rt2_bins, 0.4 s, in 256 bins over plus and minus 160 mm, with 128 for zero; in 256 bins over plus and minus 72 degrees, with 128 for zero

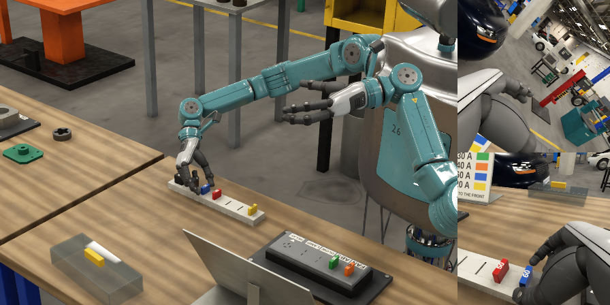R 442 -424 39, -15 63 -77, 97 23 0, 24, tips 15 20 125, 15 74 125, 6 44 74. L 476 -43 442, 51 -85 -10, -84 -52 15, 96, tips 15 12 123, 21 -106 124, 4 -106 125. Base. Camera 1403 937 1035, -54 -70 -47, -79 61 0

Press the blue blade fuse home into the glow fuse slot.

0 128 128 128 128 128 128 210 128 133 128 128 125 128 128 128 128 128 128 128 128 128 128 0 128 128 128 128 128 128 128 128 128 128 128 128
